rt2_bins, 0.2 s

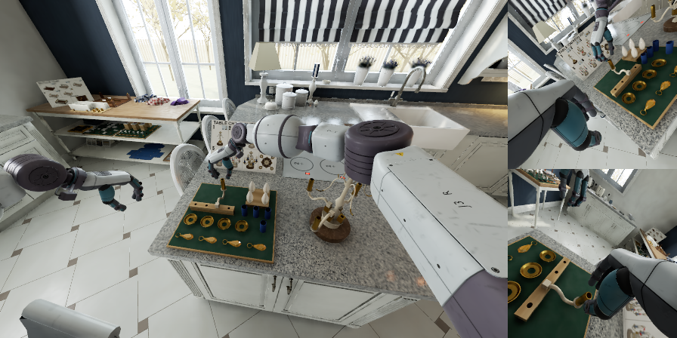R 693 302 151, 0 0 -100, -7 100 0, 34, tips 21 31 153, 30 85 154, 6 85 154. L 427 559 203, 0 0 -100, -96 26 0, 34, tips 21 -31 153, 30 -85 155, 6 -85 155. Base. Head 13 40. Camera 128 18 696, 75 17 -64, 22 -98 0

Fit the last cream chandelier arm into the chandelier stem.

0 127 128 115 128 128 128 183 128 128 128 128 128 128 128 128 128 128 128 128 128 128 128 181 128 128 128 128 128 128 128 128 128 128 128 128 128 128
